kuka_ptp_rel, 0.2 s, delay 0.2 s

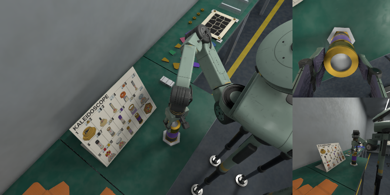R joints 35 110 -58 141 -53 92 -39, 402 179 168, 0 1 -100, -46 -89 -1, 58. Torso joints 617. Base. Camera 232 575 1088, 34 -40 -85, -80 -60 -3

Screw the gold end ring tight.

PTP_REL {A1 -0.24, A2 -0.15, A3 -0.13, A4 -0.07, A5 -0.24, A6 0.15, A7 24.39}
GRIP(52.3)
